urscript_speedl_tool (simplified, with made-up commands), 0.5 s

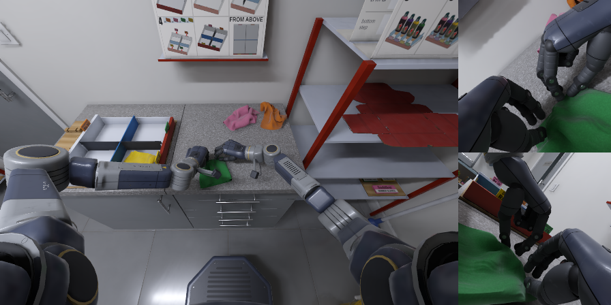R -44 613 446, -59 79 19, -75 -62 24, 4, tips 15 39 124, 24 57 125, 7 57 126, -10 40 66, -21 39 60. L -108 608 424, 4 95 31, -13 31 -94, 8, tips 15 -35 125, 24 -58 125, 6 -58 126, -10 -40 67, -22 -39 60. Base. Head 0 52. Camera 634, 0 79 61, 100 0 0

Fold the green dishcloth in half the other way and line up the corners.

right: speedl(in_tool([0.000, 0.002, -0.002, 0.00, 0.00, 0.00]), a=5)
right: rq_move(200)
right: set_thumb([0.002, -0.005, 0.001])
right: set_index([0.000, 0.000, 0.000])
right: set_middle([0.000, 0.000, 0.000])
right: set_ring([0.000, 0.000, 0.000])
right: set_little([0.000, 0.000, 0.000])
left: speedl(in_tool([0.000, 0.000, 0.001, 0.00, 0.00, 0.00]), a=5)
left: rq_move(236)
left: set_thumb([0.000, 0.000, 0.000])
left: set_index([0.000, 0.000, 0.000])
left: set_middle([0.000, 0.000, 0.000])
left: set_ring([0.000, 0.000, 0.000])
left: set_little([0.000, 0.000, 0.000])
set_base([0.000, 0.000, 0.000])
set_head([0.00, 0.00])
